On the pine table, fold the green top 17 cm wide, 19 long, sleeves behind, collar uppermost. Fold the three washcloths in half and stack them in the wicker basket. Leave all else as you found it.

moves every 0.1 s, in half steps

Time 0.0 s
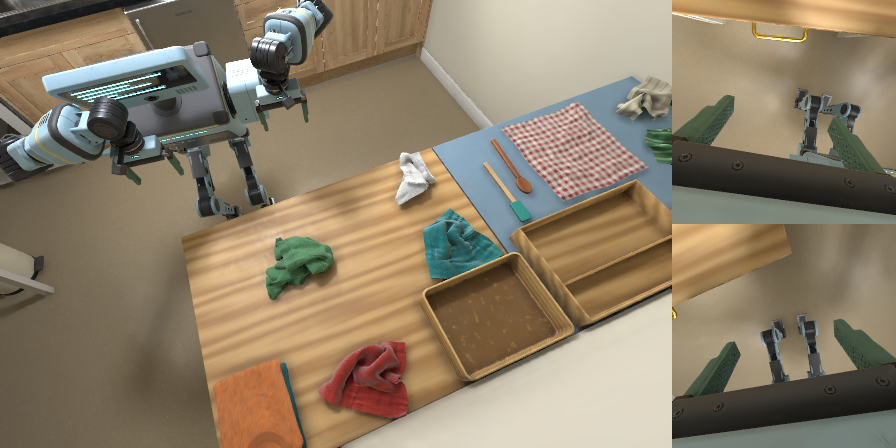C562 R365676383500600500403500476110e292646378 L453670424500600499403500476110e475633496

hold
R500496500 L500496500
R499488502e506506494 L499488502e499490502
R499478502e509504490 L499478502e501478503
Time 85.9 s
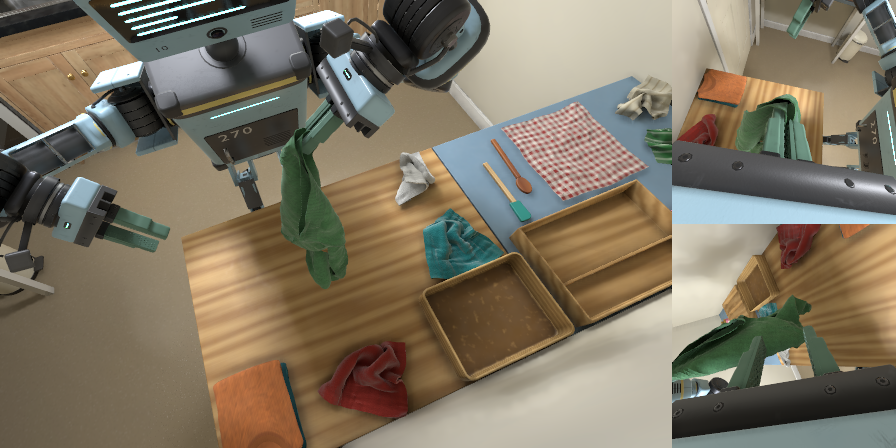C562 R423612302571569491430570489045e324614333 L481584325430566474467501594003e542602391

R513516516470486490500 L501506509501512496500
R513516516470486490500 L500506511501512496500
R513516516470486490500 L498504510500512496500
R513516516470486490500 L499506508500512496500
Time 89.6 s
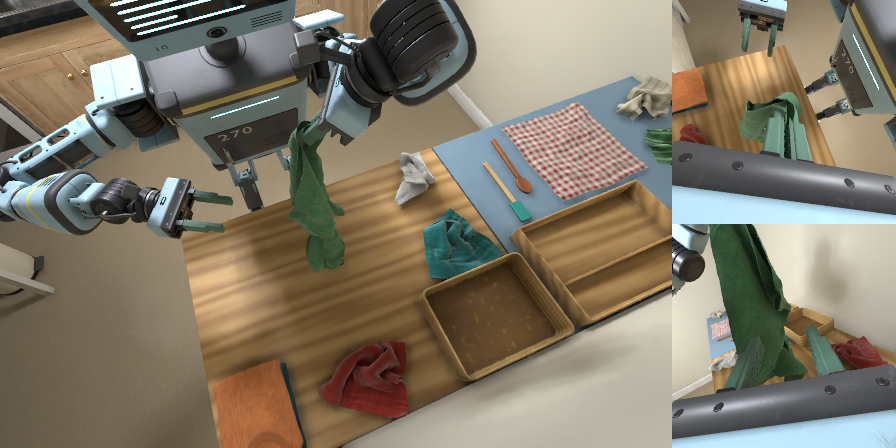C562 R439631325599509489489501401051e309634343 L482591336439579511518500598003e533600384

hold
hold
hold
hold
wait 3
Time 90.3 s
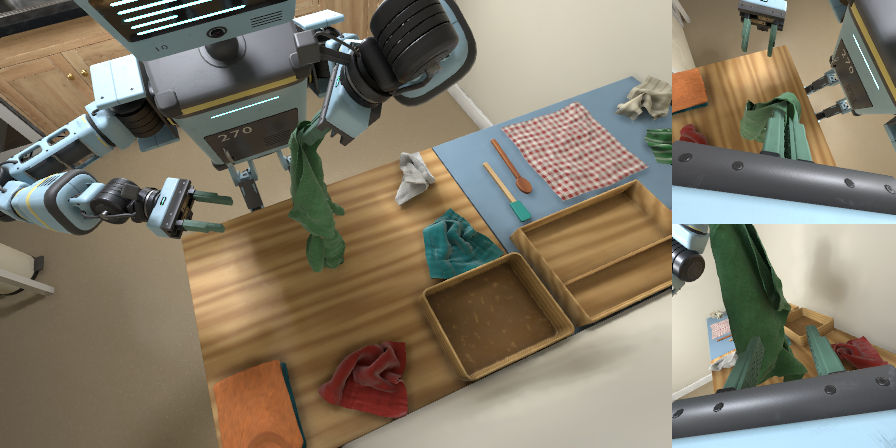C562 R439631325599509489488501401051e309634343 L482591336439579511518500598003e533600384

hold
hold
hold
hold
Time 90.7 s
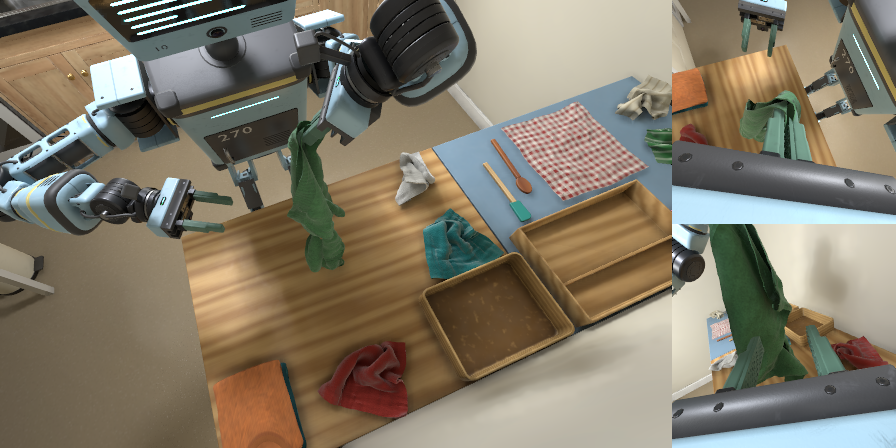C562 R439631325599509489488501401051e309634343 L482591336439579511518500598003e533600384

hold
hold
R517502500500502500500
R536502501498506499500
R546502499498510499500
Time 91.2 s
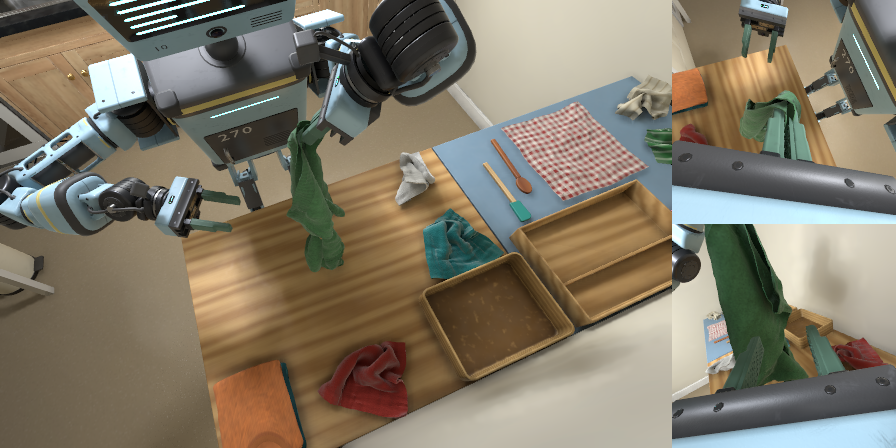C562 R444631325599509486486500401051e312637340 L482591336439579511518500598003e533600384

R550502498500512500500
R554500500501512498500
R556500501499512497500
R556500499499512497497
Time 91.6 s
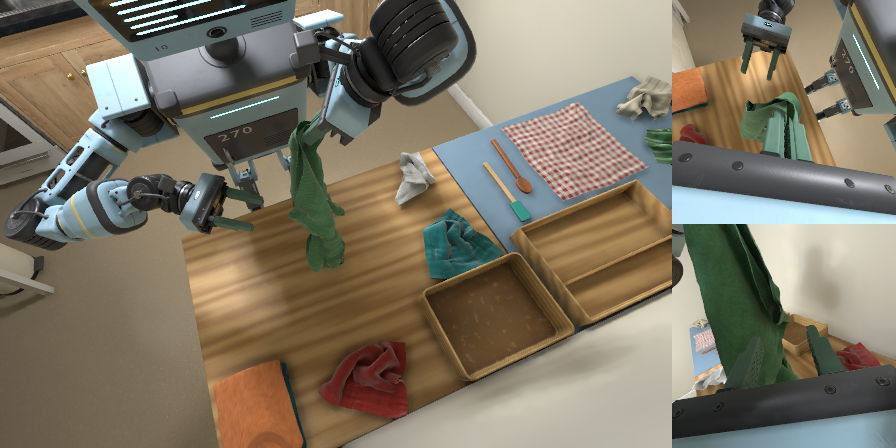C562 R456631325597508477477500403051e326647330 L482591336439579511518500598003e533600384

R556502499498512499500
R548502499498510499500
R525500501
hold
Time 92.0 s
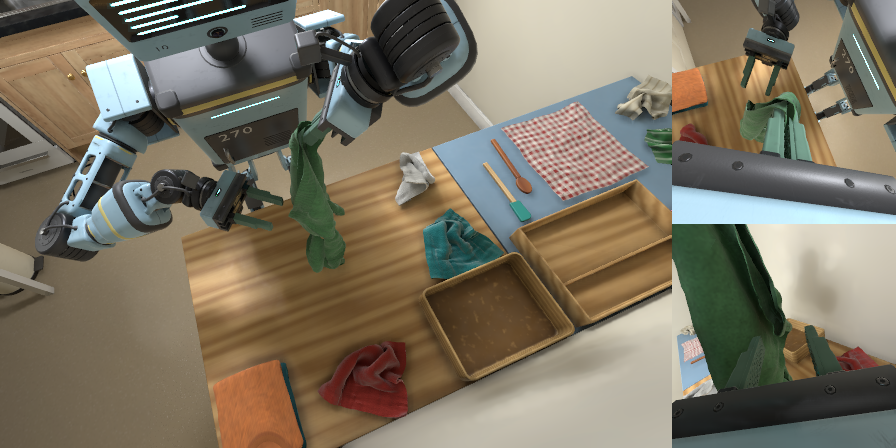C562 R464631325596507472472499404048e340654325 L482591336439579511518500598003e533600384

hold
hold
hold
hold
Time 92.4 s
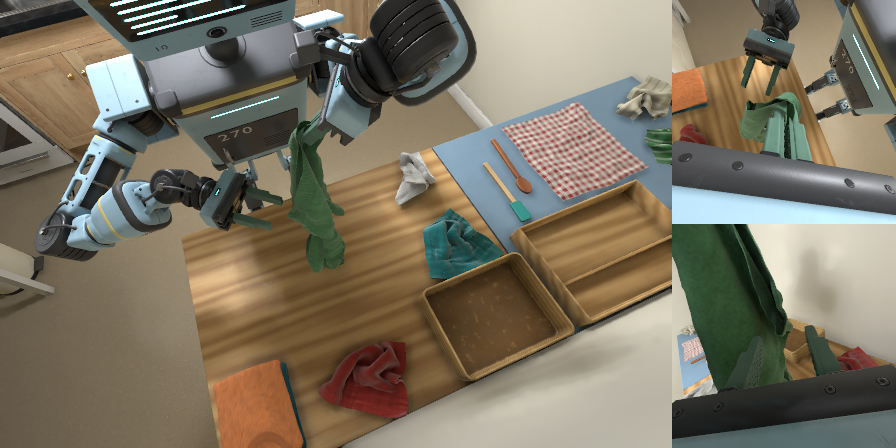C562 R464631325596507472472499404048e339654325 L482591336439579511518500598003e533600384

hold
hold
hold
hold
hold
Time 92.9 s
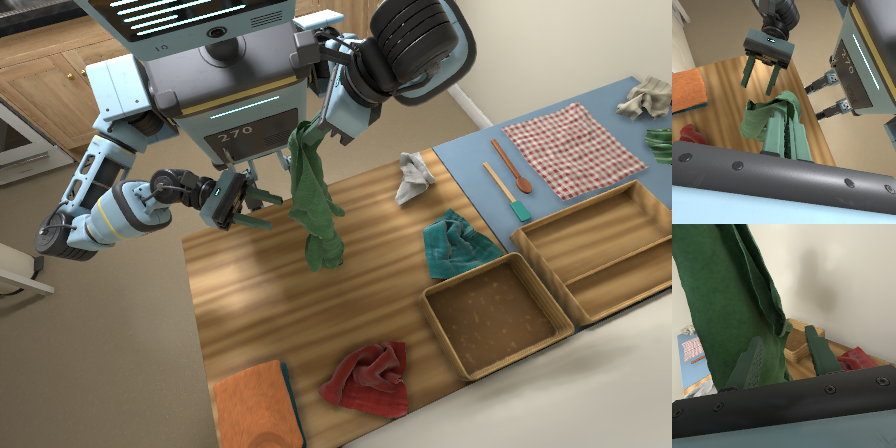C562 R463631325596507472472499404048e339653325 L482591336439579511518500598003e533600384

hold
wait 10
R512502496
R526502493
R532502491
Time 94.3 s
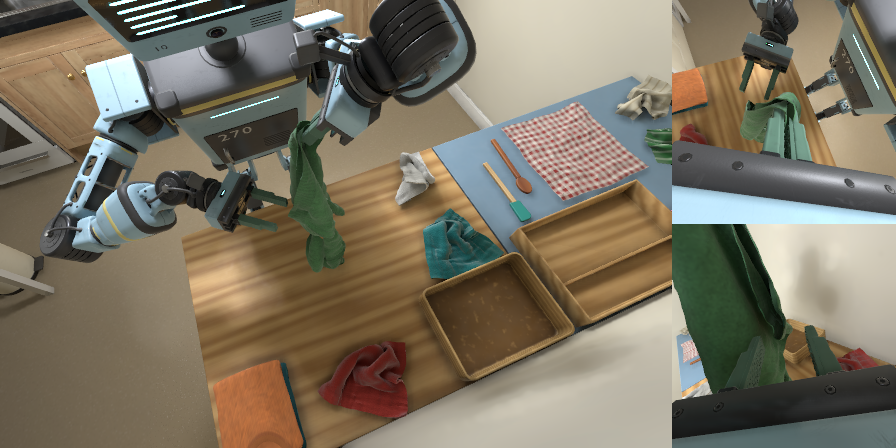C562 R467631324596507472472499404048e342654324 L482591336439579511518500598003e533600384

R532502491
R531502493
R529504492
R529504492
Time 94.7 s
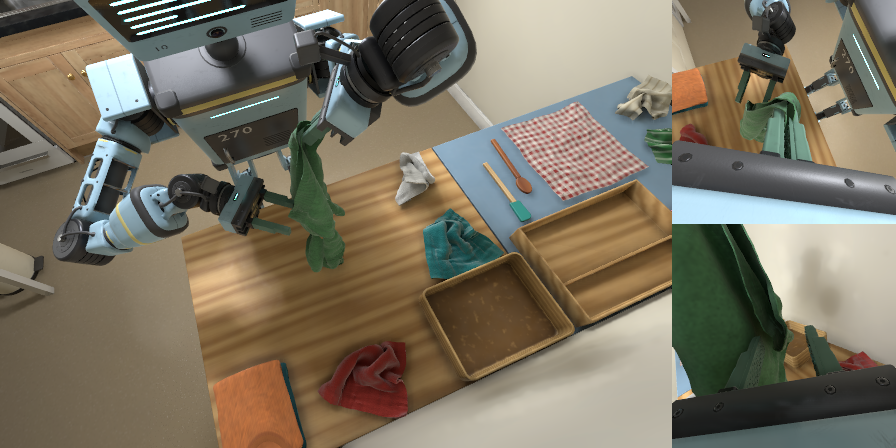C562 R473632322596507472472499404048e349655323 L482591336439579511518500598003e533600384

R528502494
R517502496
R505502498
hold
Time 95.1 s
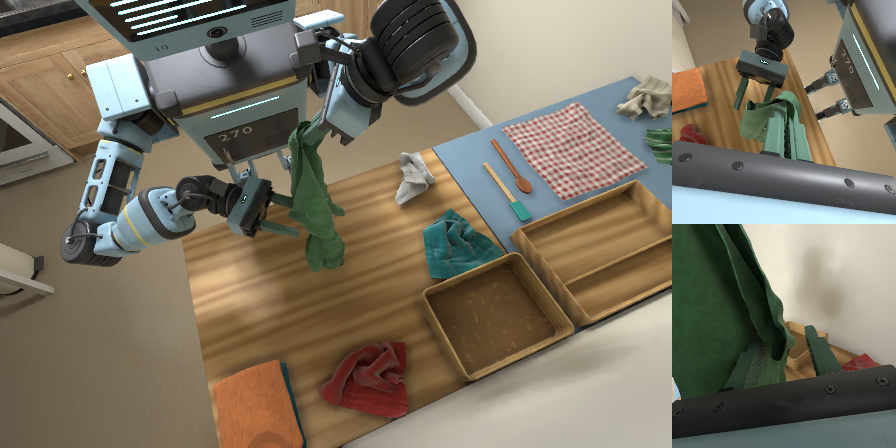C562 R477632321596507472472499404048e353656322 L482591336439579511518500598003e533600384

hold
R500498500500500500488
hold
R500500500
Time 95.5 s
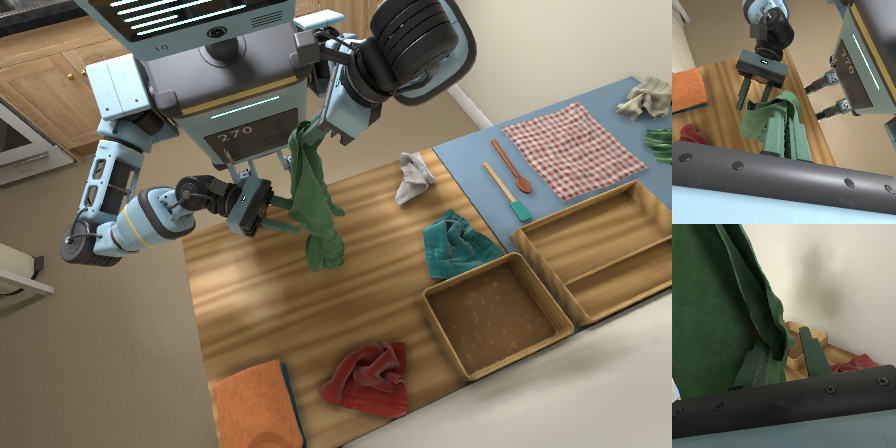C562 R477632321596507472472499404036e353656322 L482591336439579511518500598003e533600384

hold
R500500500500500500488
hold
hold
hold
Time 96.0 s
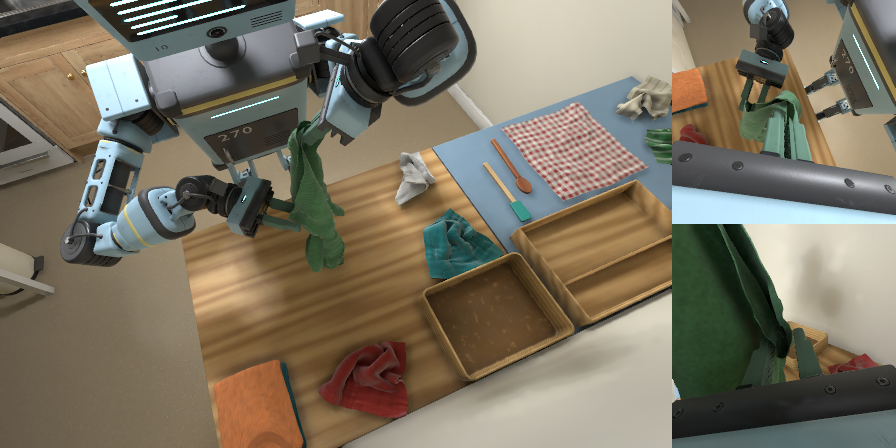C562 R477632321596507472472499404024e353656322 L482591336439579511518500598003e533600384

R500500500500500500488
hold
hold
hold
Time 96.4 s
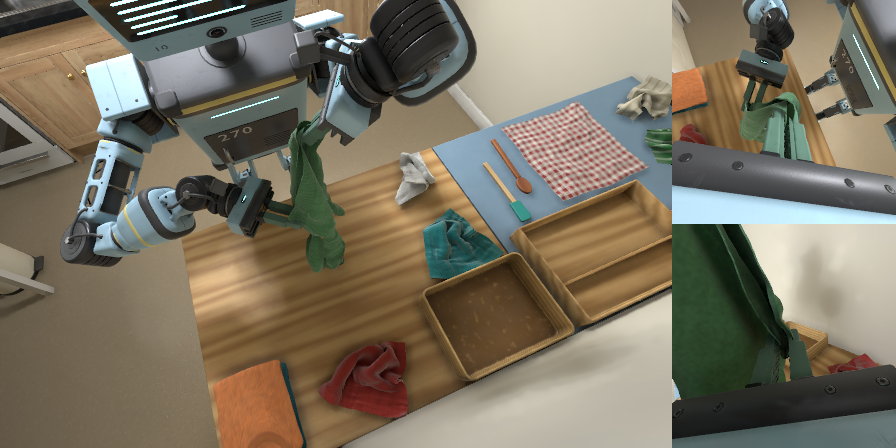C562 R477632321596507472472499404012e353656322 L482591336439579511518500598003e533600384

R500500500500500500494
R500500500500500500494
hold
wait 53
R486492499502492512500 L503504499501494498500
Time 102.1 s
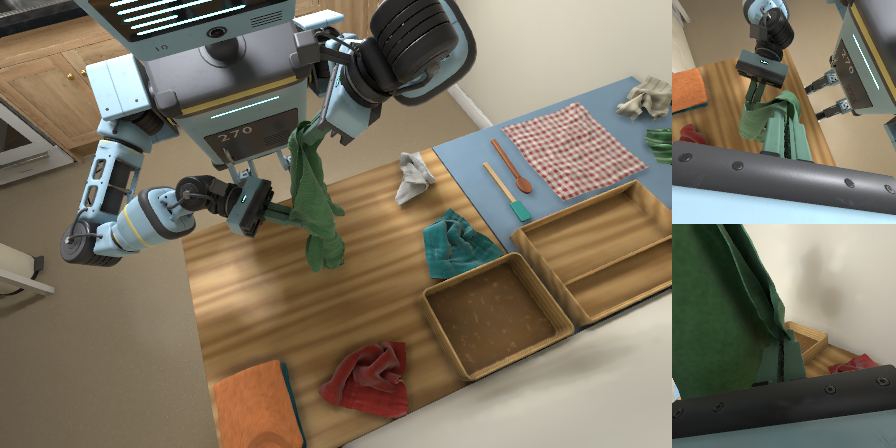C562 R477632321596507472472499404003e353656322 L482591336439579511518500598003e533600384

R470482495505486521500 L505510498499488497500
R461474491503482525500 L507512498499484497500
R461476491504482527500 L507512498501484498500
R461474491504482527500e458402509 L508510497501484496500
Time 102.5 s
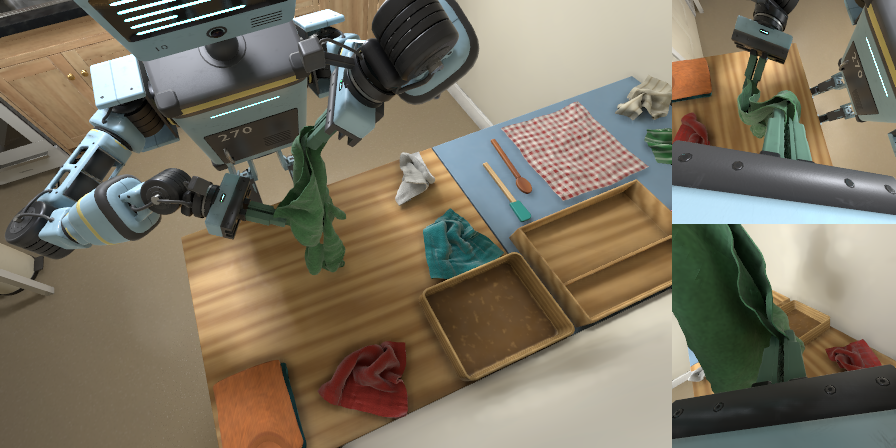C562 R468627319595527485485498401003e343637321 L483593336440580504507500600003e537602386

R461476491505482526500e470422512 L509510495500484496500
R461476491505482526500 L508510497499484497500
R462476493504482527500 L508512497499484497500e519502516
R461474495504480527500 L508512497501486498500
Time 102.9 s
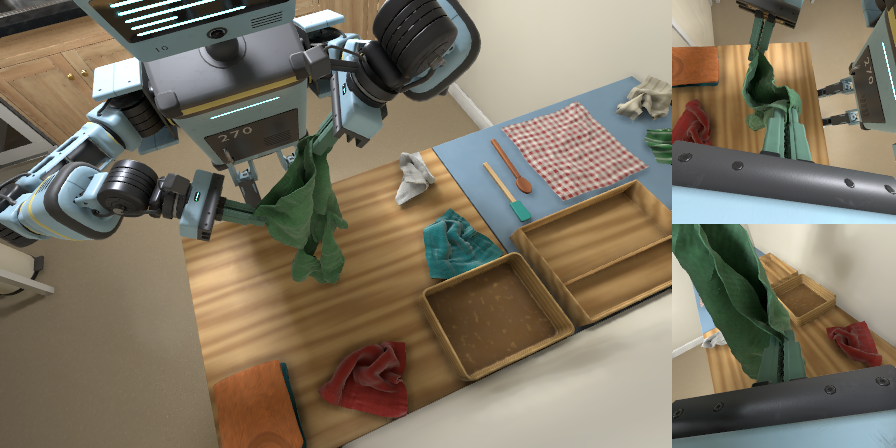C562 R461623318590543496497498400003e338624323 L485595335442581498496500600003e540603389

R463476496503480525500 L507512498501486496500
R471480497500482526500 L506516496501484496500
R480482501496482526500 L504520495500486496500
R485482500494484526500 L506524496500486496500
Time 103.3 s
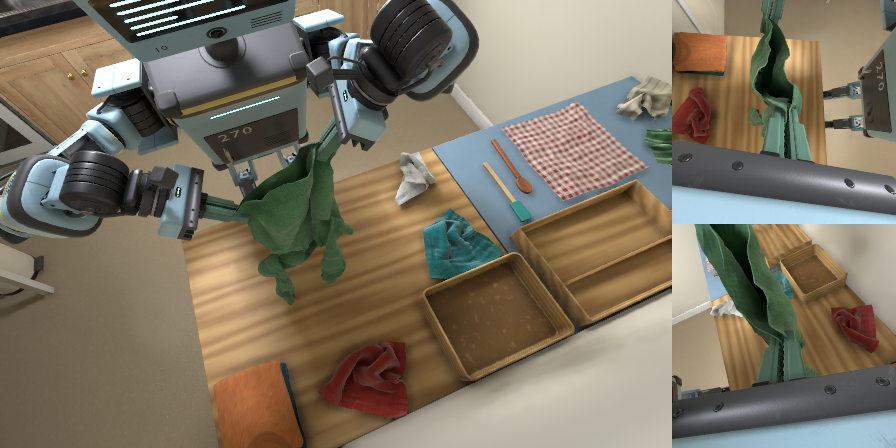C562 R454618317580559508511499401003e341619323 L486599334445583492485500599003e543604391

R486482499494484526500 L505524498501486496500
R484482498494484526500 L505522498501486496500
R484482498494484526500 L504522495502486494500
R484480498496484526500e536458501 L504522495502486494500e504502501
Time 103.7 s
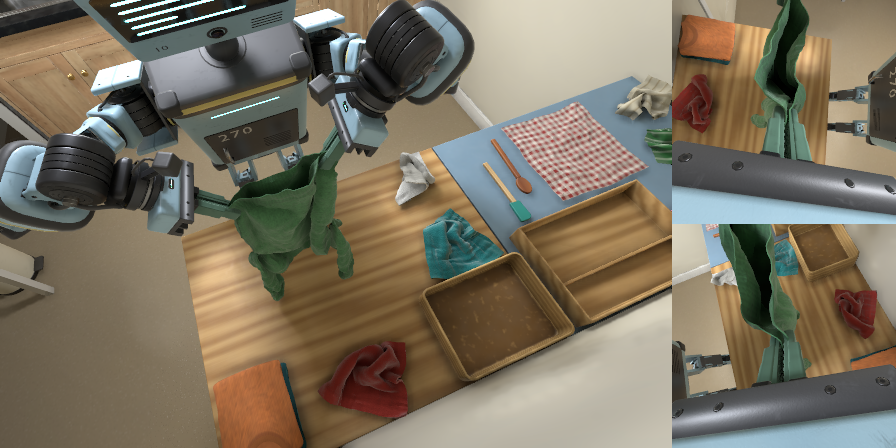C562 R451614317564575515525498403003e348612322 L487604333449585487474499596003e546606393

R484480498496484526500 L506524496501486496500e511500511
R484480498494484526500 L505524498500486496500e514504514
R486478499493484523500 L503516497500488496500
R490494498498490516500 L503518497501492496500
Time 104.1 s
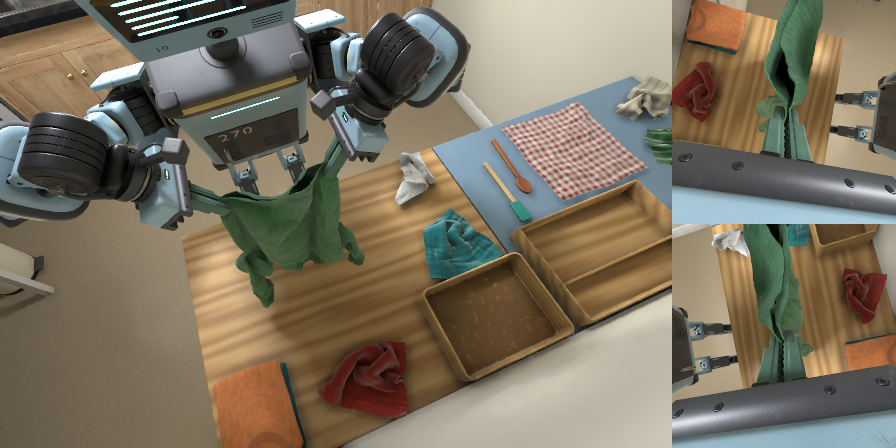C562 R447610316548586518536500407003e356603322 L488609332453587483465500594003e548607395

R496494499
hold
hold
hold
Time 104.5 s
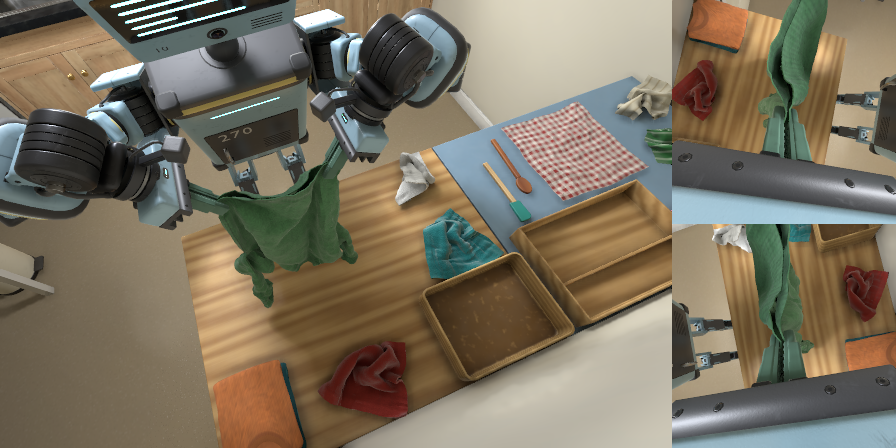C562 R447609316547586519536501407003e357602323 L488609332454587482464500593003e548607395

hold
hold
hold
hold
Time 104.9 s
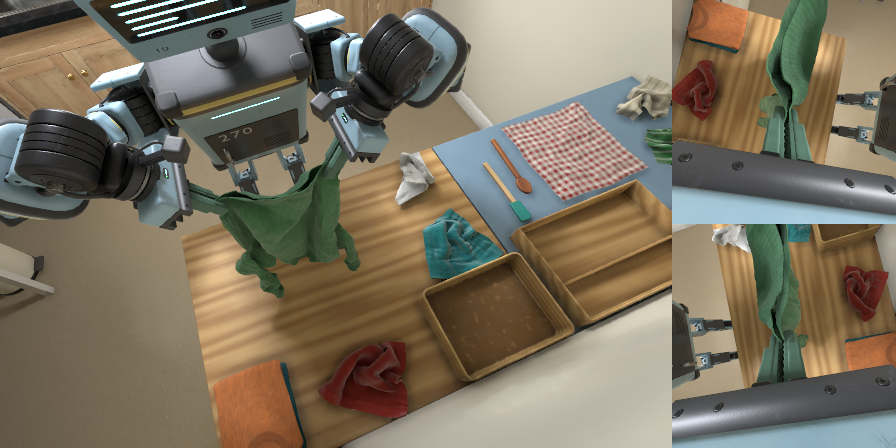C562 R447609316547586519536501407003e357602323 L488609332454587482464500593003e548607395

hold
hold
hold
hold
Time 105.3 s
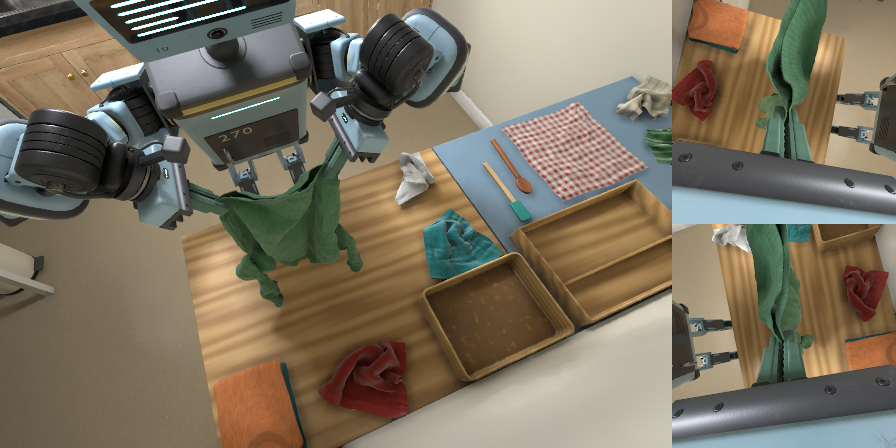C562 R447609316547586519536501407003e357602323 L488609332454587482464500593003e548607395

hold
hold
hold
hold
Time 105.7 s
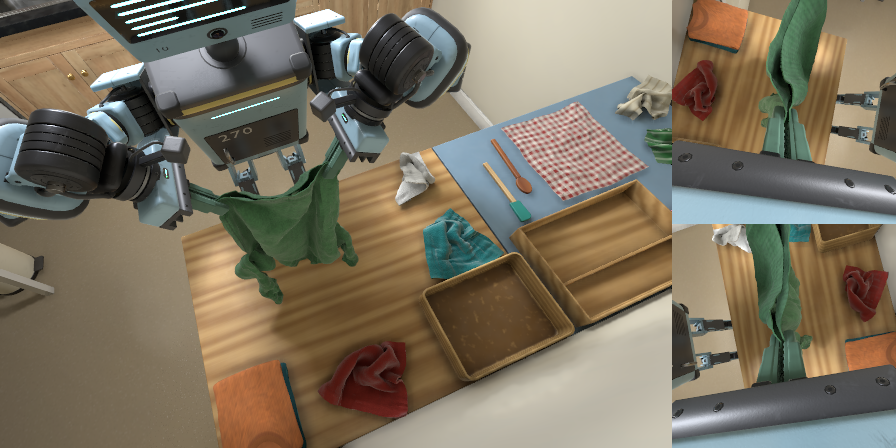C562 R447609316547586519536501407003e357602323 L488609332454587482464500593003e548607395

hold
hold
hold
hold
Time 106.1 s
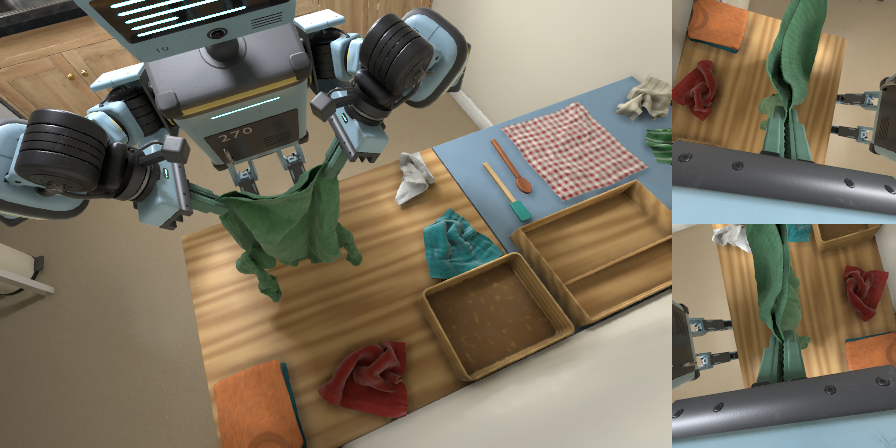C562 R447609316547586519536501407003e357602323 L488609332454587482464500593003e548607395

hold
hold
hold
hold
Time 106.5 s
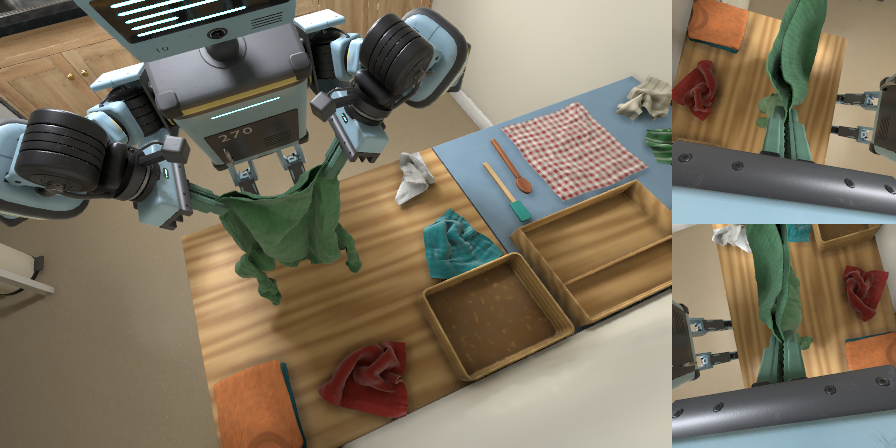C562 R447609316547586519536501407003e357602323 L488609332454587482464500593003e548607395

hold
hold
hold
hold
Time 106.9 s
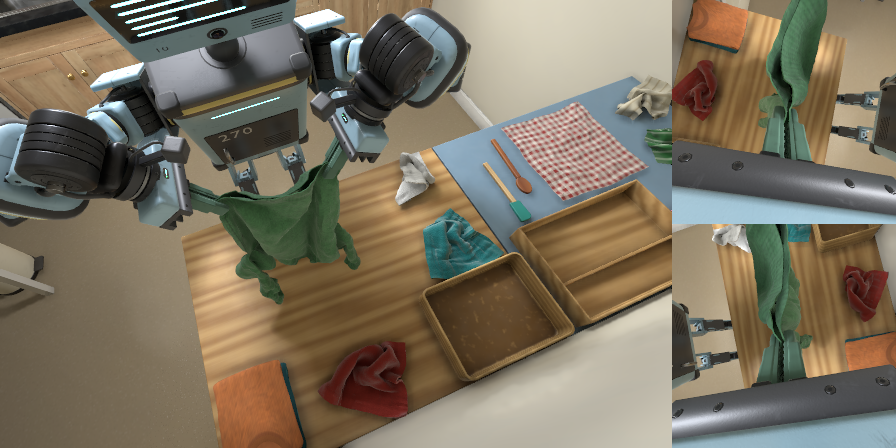C562 R447609316547586519536501407003e357602323 L488609332454587482464500593003e548607395

hold
hold
hold
hold
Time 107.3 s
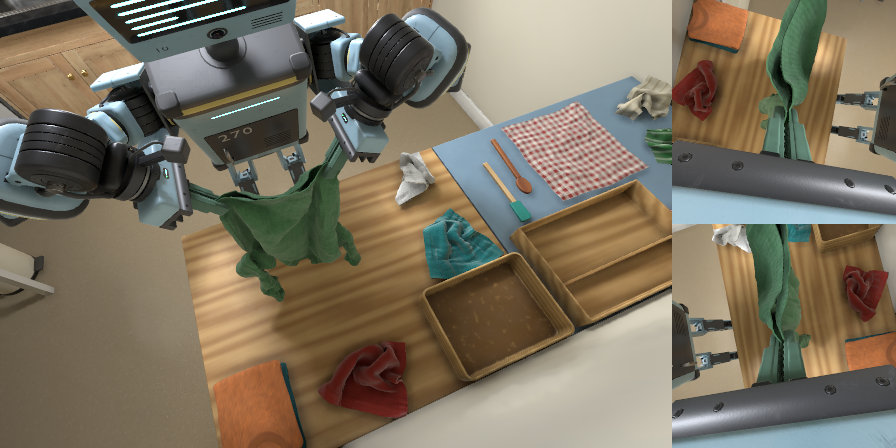C562 R447609316547586519536501407003e357602323 L488609332454587482464500593003e548607395

hold
hold
hold
hold
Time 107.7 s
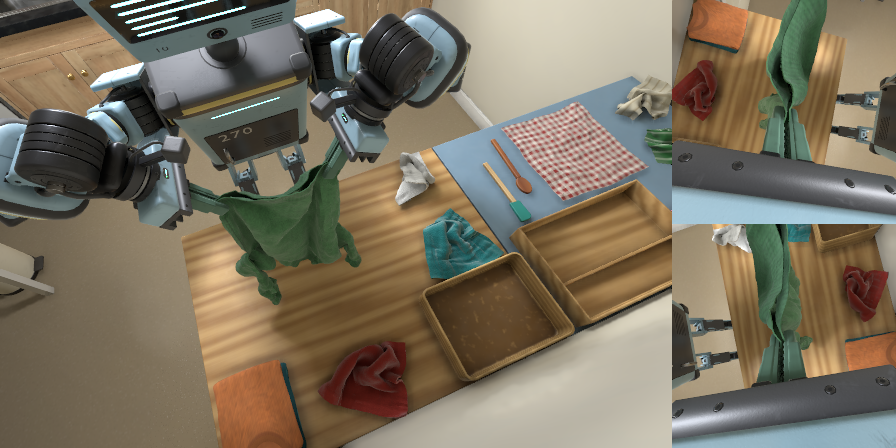C562 R447609316547586519536501407003e357602323 L488609332454587482464500593003e548607395

hold
hold
hold
hold
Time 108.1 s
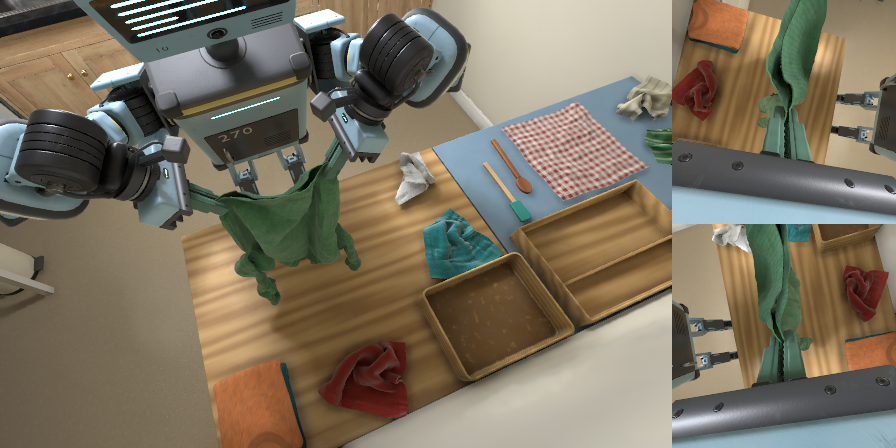C562 R447609316547586519536501407003e357602323 L488609332454587482464500593003e548607395

hold
hold
hold
hold
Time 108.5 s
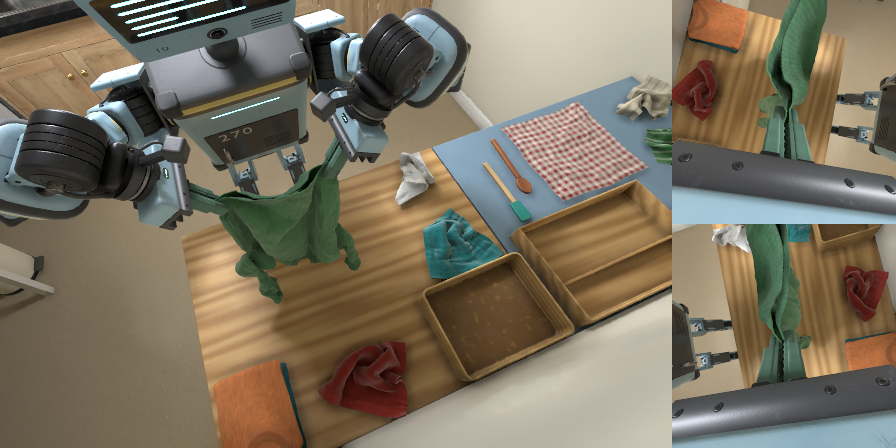C562 R447609316547586519536501407003e357602323 L488609332454587482464500593003e548607395

hold
hold
hold
hold
